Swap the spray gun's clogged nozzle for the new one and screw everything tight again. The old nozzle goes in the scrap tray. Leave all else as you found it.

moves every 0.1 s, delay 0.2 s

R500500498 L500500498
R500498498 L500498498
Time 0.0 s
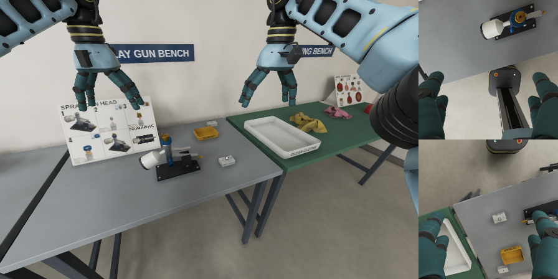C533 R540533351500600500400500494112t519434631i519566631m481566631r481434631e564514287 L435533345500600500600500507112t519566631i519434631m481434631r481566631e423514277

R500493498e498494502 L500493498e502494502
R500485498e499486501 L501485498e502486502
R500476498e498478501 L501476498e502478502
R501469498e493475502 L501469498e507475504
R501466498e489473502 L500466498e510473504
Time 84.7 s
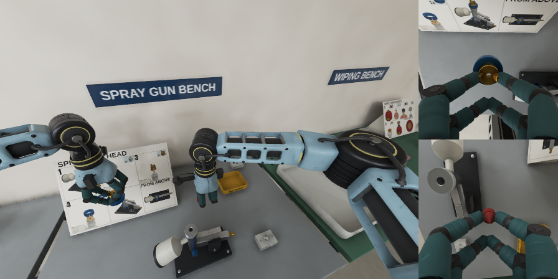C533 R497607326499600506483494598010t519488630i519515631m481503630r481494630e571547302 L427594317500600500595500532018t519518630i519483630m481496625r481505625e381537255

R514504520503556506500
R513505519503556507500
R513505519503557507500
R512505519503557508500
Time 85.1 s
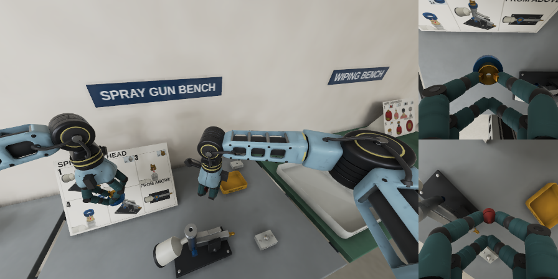C533 R501609333498600510546492588010t519488630i519515631m481503630r481494630e573547302 L427594317500600500595500532018t519518630i519483630m481496625r481505625e381537255

R512506519502557508500t499530482i500455462
R512506518502556509500
R512507518502556509500e504502499
R512507517502556510500e504501499
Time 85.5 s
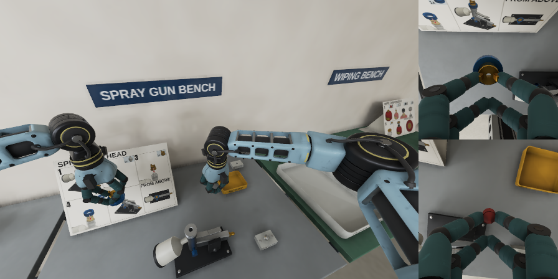C533 R505611340497599514591497542010t518488630i519515631m481503630r481494630e576548301 L427594317500600500595500532018t519518630i519483630m481496625r481505625e381537255

R512507518502556510500
R512507518502556511500
R512508517502556512500
R512509517502556512500
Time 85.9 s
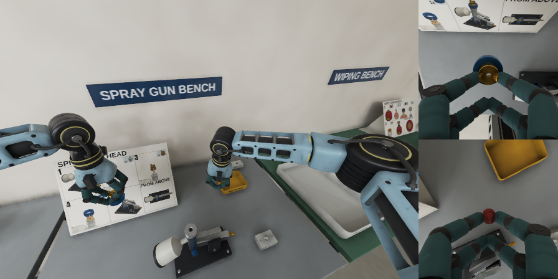C533 R508613346497598517597507478010t518488630i519515631m481503630r481494630e577548301 L427594317500600500595500532018t519518630i519483630m481496625r481505625e381537255

R512509517502556513500
R511509517501556513500
R511510517501555514500
R512510518501555514500
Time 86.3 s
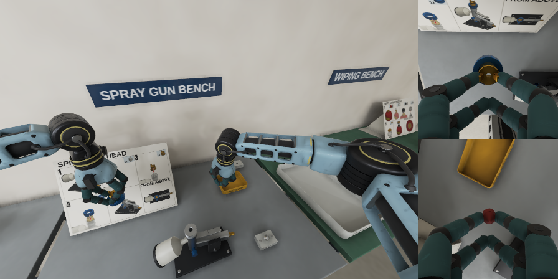C533 R512616353496598522563520425010t518488630i519515631m481503630r481494630e579551301 L427594317500600500595500532018t519518630i519483630m481496625r481505625e381537255

R512511518501555515500e501505500
R513511519501555515500e499506501
R512512519501555516500
R513513520501555516500
